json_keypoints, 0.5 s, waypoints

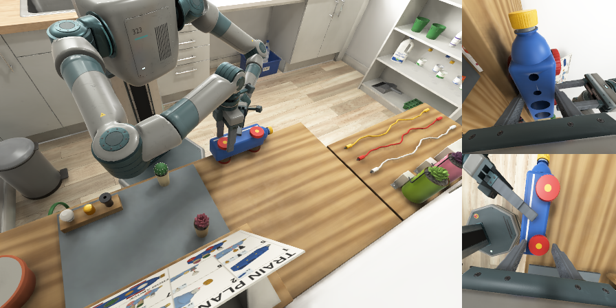R 516 -51 886, 0 0 -100, 91 -41 0, 68. L 519 31 828, 53 -85 0, 1 0 100, 69. Base. Camera 844 -518 1506, -34 54 -77, 79 60 7
{"right": {"points": [515.5, -51.0, 1005.6, 475.5, -32.9, 885.6, 555.5, -69.0, 885.5]}, "left": {"points": [455.4, 132.3, 828.3, 519.4, 30.6, 872.7, 518.6, 30.4, 783.2]}, "base": [0.0, 0.0, 0.000]}

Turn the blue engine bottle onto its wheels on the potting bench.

{"right": {"points": [481.0, -143.2, 1045.9, 441.5, -124.4, 925.8, 521.1, -161.7, 926.0]}, "left": {"points": [456.2, 131.4, 833.3, 520.3, 29.4, 871.8, 519.2, 29.7, 792.3]}, "base": [0.1, 0.1, 0.001]}
